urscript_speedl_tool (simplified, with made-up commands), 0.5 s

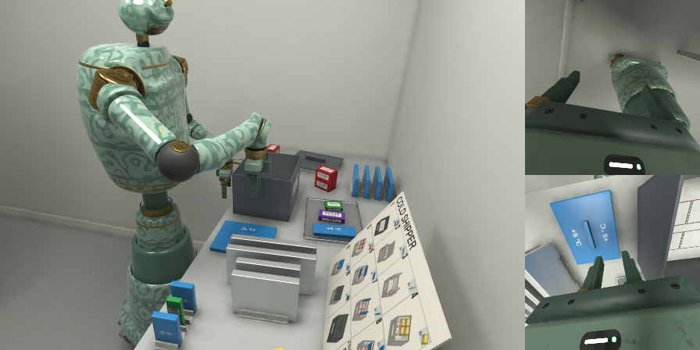R -13 486 885, 0 100 0, 16 0 99, 33. L -160 734 1347, -1 100 0, -8 0 -100, 110. Base. Camera 1498, 1 44 90, 100 -2 0

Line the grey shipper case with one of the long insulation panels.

right: speedl(in_tool([-0.081, -0.187, -0.026, 0.00, 0.00, 0.00]), a=5)
right: rq_move(179)
left: speedl(in_tool([0.000, 0.000, 0.000, 0.00, 0.00, 0.00]), a=5)
left: rq_move(0)
set_base([0.000, 0.000, 0.000])
